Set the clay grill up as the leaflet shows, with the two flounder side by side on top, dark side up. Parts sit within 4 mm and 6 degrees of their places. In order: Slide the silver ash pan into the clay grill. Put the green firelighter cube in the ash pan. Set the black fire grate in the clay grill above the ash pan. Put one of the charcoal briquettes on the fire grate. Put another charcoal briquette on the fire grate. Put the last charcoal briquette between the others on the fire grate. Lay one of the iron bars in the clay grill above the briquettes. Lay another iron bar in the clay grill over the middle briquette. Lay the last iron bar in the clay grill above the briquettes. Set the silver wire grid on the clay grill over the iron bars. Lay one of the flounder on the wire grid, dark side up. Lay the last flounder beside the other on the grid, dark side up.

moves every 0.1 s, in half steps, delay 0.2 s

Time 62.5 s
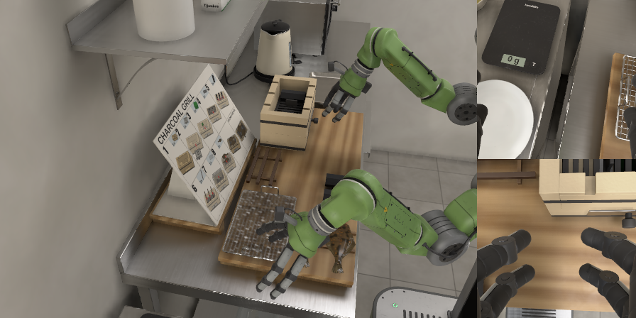C539 R568695543456589505523506597043t518471647i518529647m482529647r482471647e660680524 L509698403436577504506500600126t518574647i518426647m482426647r482574647e606699416

R511540429467492480500
R509538434469494480500
R506538438469494478500
R506534446471496480500
R503530456475498482500
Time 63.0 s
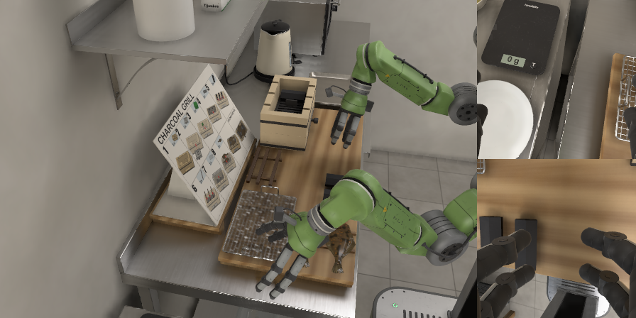C539 R572707519472592472518534592043t518471647i518529647m482529647r482471647e659680523 L509698403436577504506500600126t518574647i518426647m482426647r482574647e606699416

R502522466481500487500
R504514478489500491500
R505508490494500496500
hold
Re488526503
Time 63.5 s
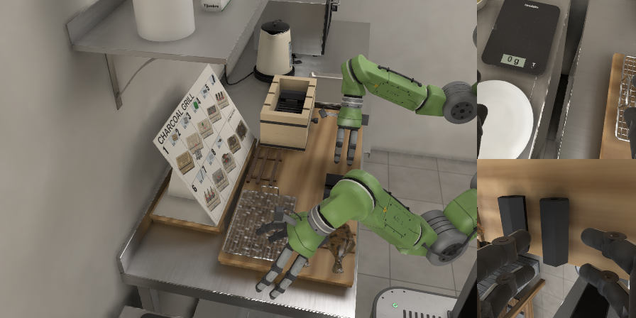C539 R573714507487588454522548585043t518471647i518529647m482529647r482471647e655679524 L509698403436577504506500600126t518574647i518426647m482426647r482574647e606699416

Re488526503
hold
hold
R500508494
R499520490
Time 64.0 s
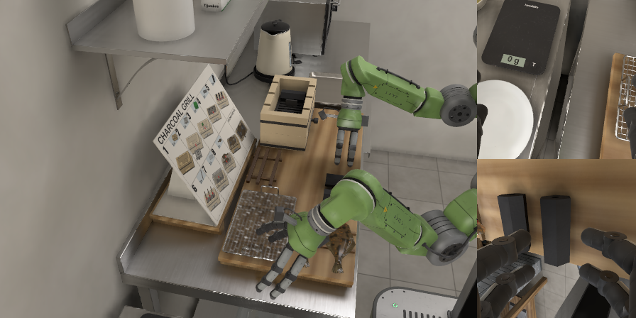C539 R573714507487587453523549584043t518471647i518529647m482529647r482471647e654682524 L509698403436577504506500600126t518574647i518426647m482426647r482574647e606699416

R497530484e496524498 Le500498500
R495536482
R495534482
R497530484
R499524488
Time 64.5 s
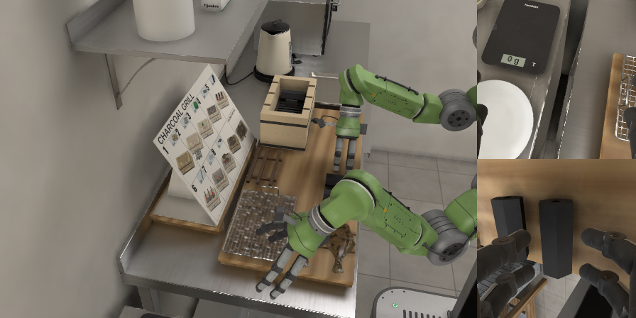C539 R571720504487587453523548584043t518471647i518529647m482529647r482471647e653686523 L509698403436577504506500600126t518574647i518426647m482426647r482574647e606699416

R501516492
R502508496
hold
hold
Rt500503500i500497500m500497500r500504499
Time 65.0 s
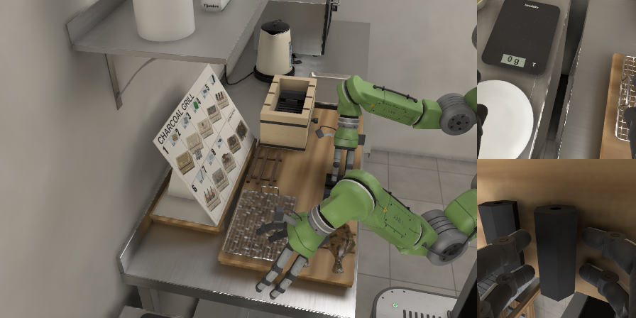C539 R571726500487588453523548585043t518471647i518529647m482529647r482471647e654688523 L509698403436577504506500600126t518574647i518426647m482426647r482574647e606699416

Rt500505500i500494500m500495500r500506499
Rt500505500m500495500r500506500
Rt500505500i500494500m500495500r500505500
Rt500505500i500495500m500495500r500505500
Rt500503499i500494498m500495498r500505498
Rt500508497i500487495m500488496r500512496
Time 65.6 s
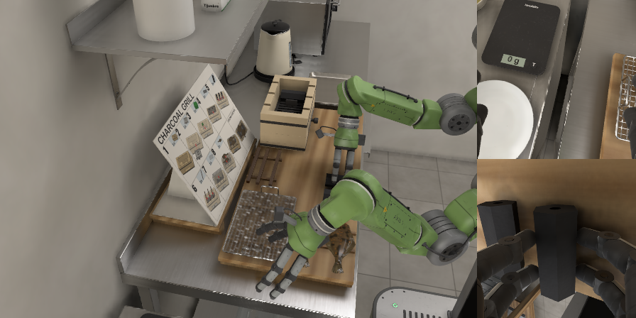C539 R571726500487587453523548584033t518476647i518525647m482525647r482476647e654688523 L509698403436577504506500600126t518574647i518426647m482426647r482574647e606699416

Rt500513495i500480492m500481493r500519493
Rt500514495i500480492m500480493r500520492
R502498500i500480493r500520493
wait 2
R502482500
R502466502
R497450508
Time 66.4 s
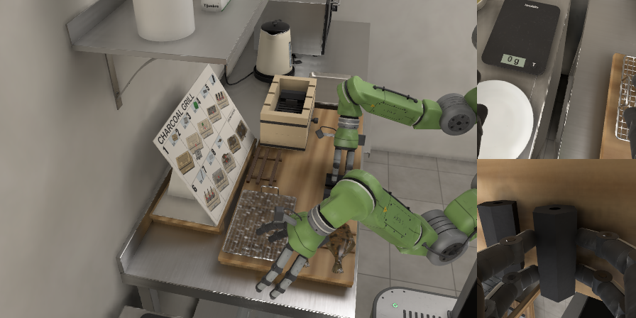C539 R571726500487587453523548584029t518477646i518523646m482523646r482478646e654688523 L509698403436577504506500600126t518574647i518426647m482426647r482574647e606699416

R489438515
R476432528504500498500
R465434544506500496500
R454436555508500499500
R448436562508500499500e428450521
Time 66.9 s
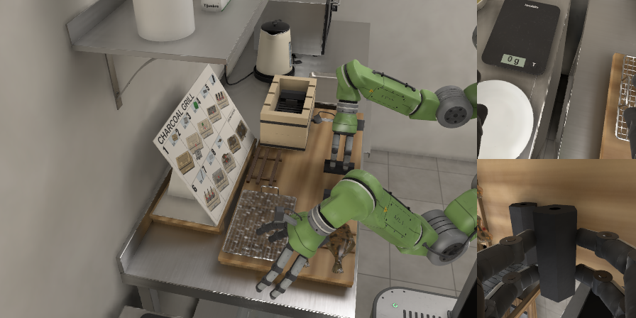C539 R568713504487588454523547585029t518477646i518523646m482523646r482478646e649681524 L509698403436577504506500600126t518574647i518426647m482426647r482574647e606699416

R445436564510500499500e426448523
R445436566510500499500e428442525 Le498500500
R449444573510500497500
R452452579512502497500
R456460585514502499500e448436530 Le498500500
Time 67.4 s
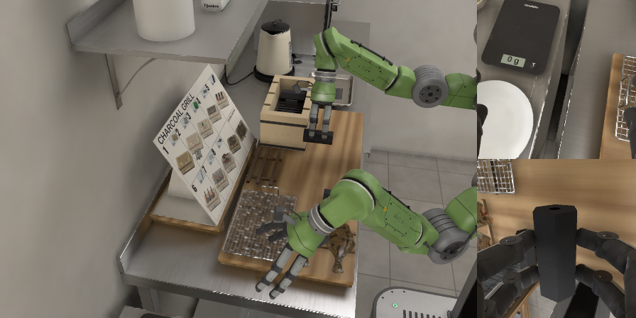C539 R553696520490592461524540588029t518477646i518523646m482523646r482478646e630666530 L509698403436577504506500600126t518574647i518426647m482426647r482574647e606699417

R462472592514500499500
R467482598514500499500
R471494598516502497500
R477504593516502497500
R484510581514500499500
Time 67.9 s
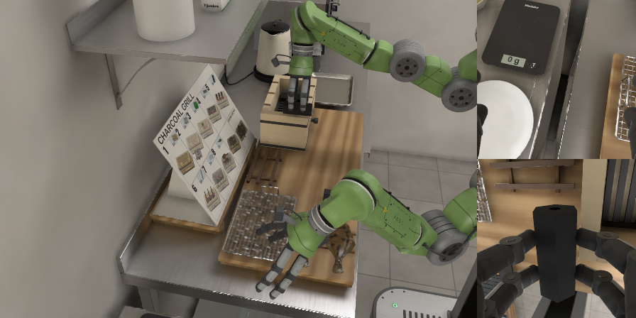C539 R541687544493596472525529592029t518477646i518523646m482523646r482478646e616651539 L509698403436577504506500600126t518574647i518426647m482426647r482574647e606699416

R492512562510500499500
R497510540508500501500
R501504520
hold
hold
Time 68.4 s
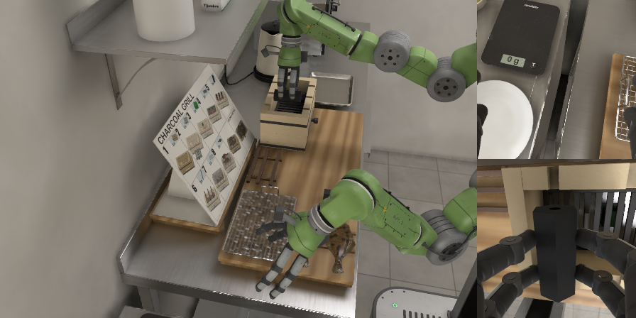C539 R536690563496598482526519595029t518477646i518523646m482523646r482478646e608649546 L509698403436577504506500600126t518574647i518426647m482426647r482574647e606699416

hold
R502514498502502500500
R504530498
R504546500
R504554500
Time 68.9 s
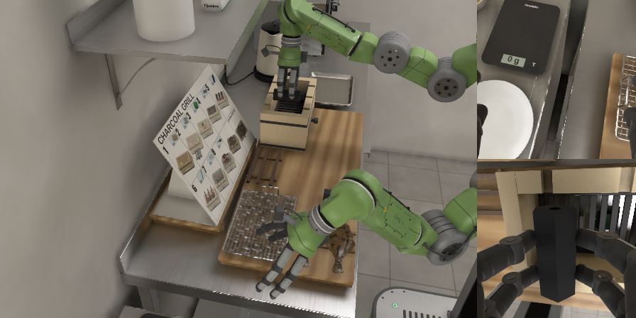C539 R536690564495598483526518595029t518477646i518523646m482523646r482478646e608650546 L509698403436577504506500600126t518574647i518426647m482426647r482574647e606699416

R504552500e504526498 Le498502500
R504542500
R502530500
R504522500t500510497i500485496m500486496r500515496
Rt500503499i500495499m500495499r500505499
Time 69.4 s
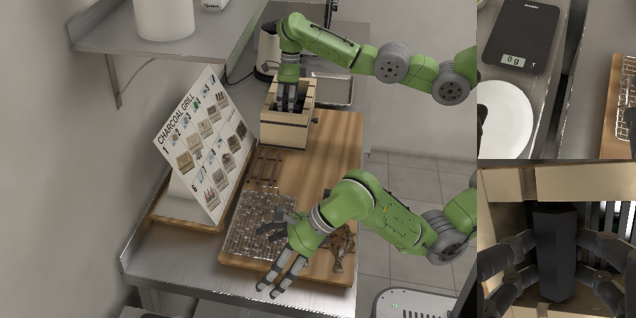C539 R536703564496599483527517595029t518477646i518523646m482523646r482478646e610658546 L509698403436577504506500600126t518574647i518426647m482426647r482574647e606699416

Rt500499500i500501500m500501500r500499500
Rt500499500i500501500m500501500
Rt500499500i500502500m500502500r500499500
R502500500t500498500i500502500m500502500r500498500
Rt500498500i500503500m500502500
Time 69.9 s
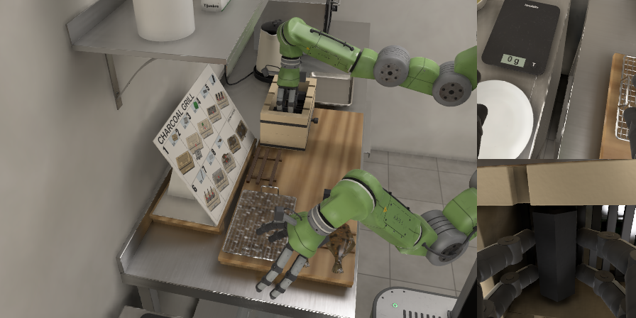C539 R537707564495599484527517595033t518475646i518524647m482525646r482475647e610660546 L509698403436577504506500600126t518574647i518426647m482426647r482574647e606699416

Rm500502500
Ri500503500m500502500
R504500500m500502500
Rm500502500
Ri500502500m500502500
hold
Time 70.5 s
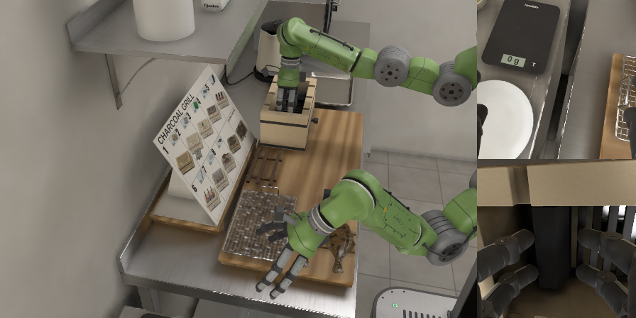C539 R536707564495599484527517595037t518473646i518526646m482526646r482474647e610660546 L509698403436577504506500600126t518574647i518426647m482426647r482574647e606699416

hold
R506494502492498503500i500502501
R506490504484498505500t500503500i500500501m500499501r500503500
R506488504477498506500t500505500i500496501m500497501r500505500
R504490504475500508500i500495500m500496500r500505500
R504496502475500508500t500505500i500495500m500495500r500505500
R504500500477500506500i500494500m500495500
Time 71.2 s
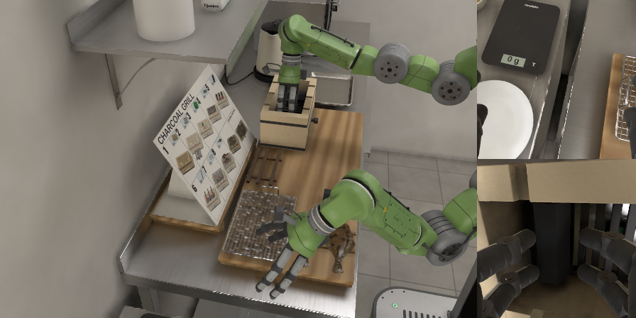C539 R537706564493597476526525593037t518475646i518528647m482527646r482475647e611658549 L509698403436577504506500600126t518574647i518426647m482426647r482574647e606699416

R500502496486500505500m500495500
R501506490492500501500t500503499i500496499m500496499r500505499
R501506490t500507498i500490497m500490497r500511497
R501504492t500500501i500499500m500499500r500499500
Rt500498501i500502501r500496501
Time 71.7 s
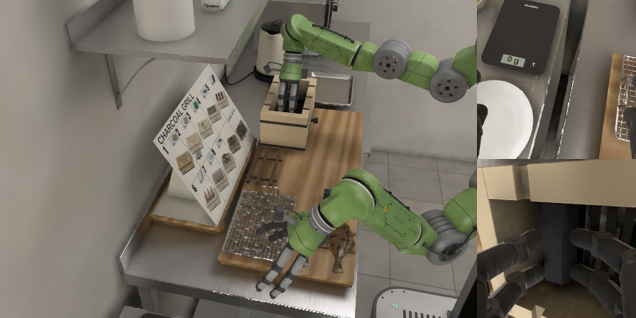C539 R537706564488590459524543587023t518481646i518520647m482520647r482481647e612658553 L509698403436577504506500600126t518574647i518426647m482426647r482574647e606699416

R502500496i500505502
Ri500504501
R500500496t500499500
Ri500501500
Ri500499500
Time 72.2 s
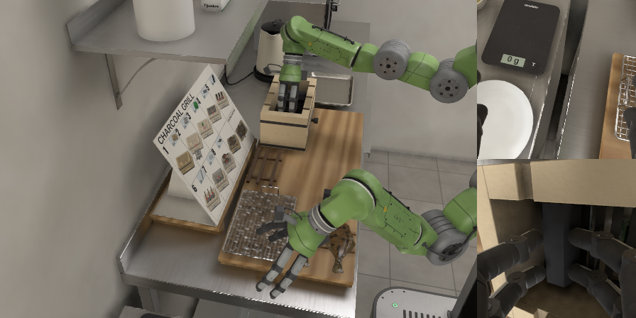C539 R537706562489590458524544587022t518482647i518519647m482519646r482481646e612658552 L509698403436577504506500600126t518574647i518426647m482426647r482574647e606699416

R506492504
R507488511
R505490508
hold
hold
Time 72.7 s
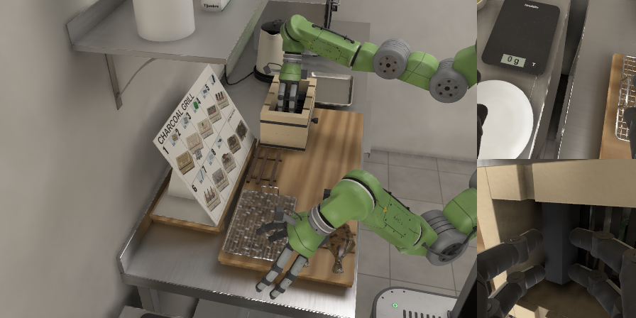C539 R537705563488590458524544587023t518481647i518519647m482519646r482481647e612657553 L509698403436577504506500600126t518574647i518426647m482426647r482574647e606699416

hold
R504482502t500498500i500502500m500502500r500498500
R506462504e496484506
R506438506502498500500e490476505
R504426504504494500500t500503500i500496500m500497500r500503500e486458505 Le498502500
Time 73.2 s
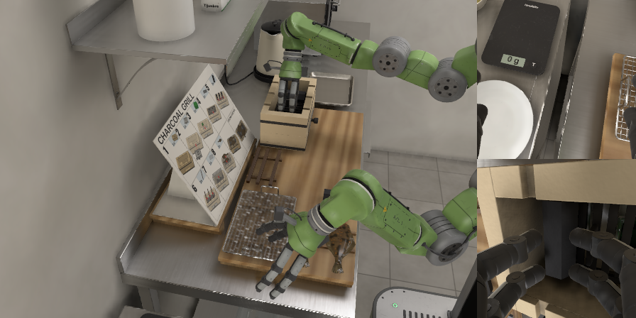C539 R537704564489590458524544587023t518480647i518519647m482519646r482481647e612656553 L509698403436577504506500600126t518574647i518426647m482426647r482574647e606699416

R502444500508480499500t500505500i500494500m500496500r500505500e476454502
R500474496510468497500t500505500m500496500r500505500
R498492496510464499500t500502500i500499500m500498500r500501500
R498500496510464499500t500504499i500493498m500494498r500506498
R500504494510464501500t500502500i500498500m500498500r500502500
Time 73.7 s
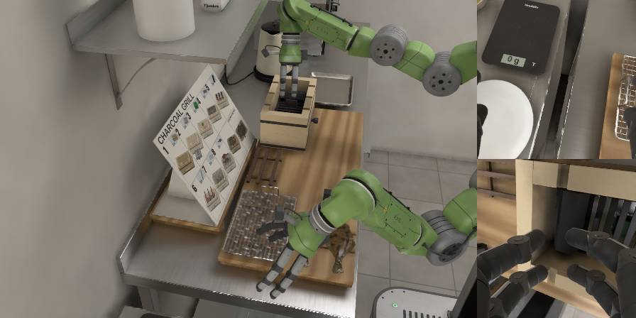C539 R537690564496593462509538592016t518484647i518516647m482517646r482484647e608647553 L509698403436577504506500600126t518574647i518426647m482426647r482574647e606699416

R500502494510464501500t500503499i500495498m500496499r500505499
R502502494510464503500t500508497i500489496m500490497r500511496
R502504494510462503500t500499501i500502501m500500501r500499501
R500504494510462503500i500505502m500503502
R500502494510464505500
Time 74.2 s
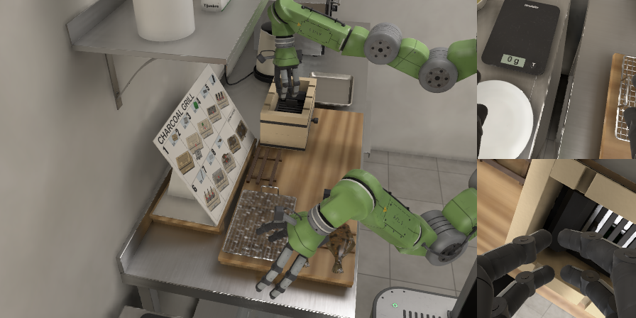C539 R536692563507596472476529593001t518491645i518507644m482509644r482492644e603645551 L509698403436577504506500600126t518574647i518426647m482426647r482574647e606699416

R502504494510464505500t500499500
R502504496510464505500m500501500r500499500
R500504494510464505500e495506486 Le498502500
R502504494508464507500
R502504494508464507500e501510486
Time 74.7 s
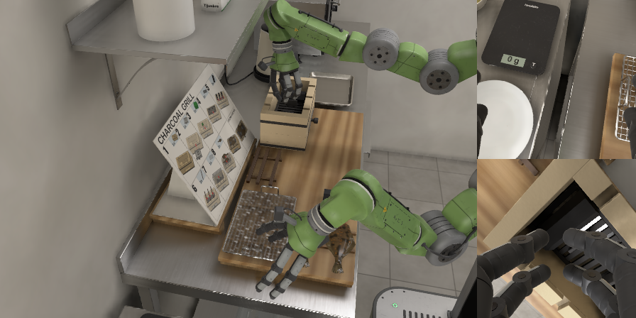C539 R536693563511598484445520581012t518486647i518514647m482514647r482486647e600647547 L509698403436577504506500600126t518574647i518426647m482426647r482574647e606699416

R502504494508464507500e505508484
R502504494507464509500
R502504496505464508500e509514489 Le498502500
R502504496505464508500
R502502496505464508500e509514489 Le496502500
